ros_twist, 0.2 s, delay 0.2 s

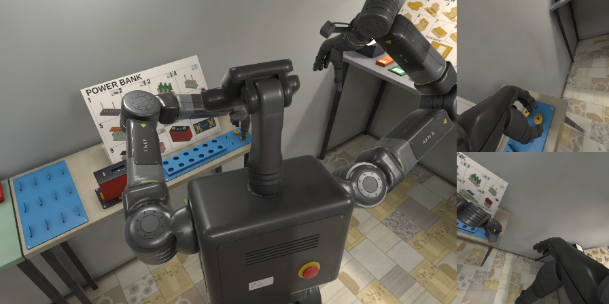R 360 -299 339, 0 0 -100, 100 0 0, 96, tips 15 -12 123, 21 106 124, 4 106 125, -13 107 122, -28 104 102. L 544 -122 38, 0 0 -100, -93 36 0, 33, tips 15 -23 125, 24 -71 125, 6 -71 125, -10 -40 66, -21 -39 60. Base. Camera -308 160 761, 71 -18 -67, -27 -96 -2

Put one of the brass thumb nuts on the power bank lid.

right_twist: {linear: {x: 0.000, y: 0.000, z: 0.000}, angular: {x: 0.00, y: 0.00, z: 0.00}}
right_gripper: {position: 0.096}
right_thumb: {thumb_x: 0.000, thumb_y: 0.000, thumb_z: 0.000}
right_index: {index_x: 0.000, index_y: 0.000, index_z: 0.000}
right_middle: {middle_x: 0.000, middle_y: 0.000, middle_z: 0.000}
right_ring: {ring_x: 0.000, ring_y: 0.000, ring_z: 0.000}
right_little: {little_x: 0.000, little_y: 0.000, little_z: 0.000}
left_twist: {linear: {x: 0.008, y: 0.007, z: -0.039}, angular: {x: 0.00, y: 0.00, z: 0.00}}
left_gripper: {position: 0.033}
left_thumb: {thumb_x: 0.000, thumb_y: 0.000, thumb_z: 0.000}
left_index: {index_x: 0.000, index_y: 0.000, index_z: 0.000}
left_middle: {middle_x: 0.000, middle_y: 0.000, middle_z: 0.000}
left_ring: {ring_x: 0.000, ring_y: 0.000, ring_z: 0.000}
left_little: {little_x: 0.000, little_y: 0.000, little_z: 0.000}
cmd_vel: {linear: {x: 0.000, y: 0.000}, angular: {z: 0.00}}
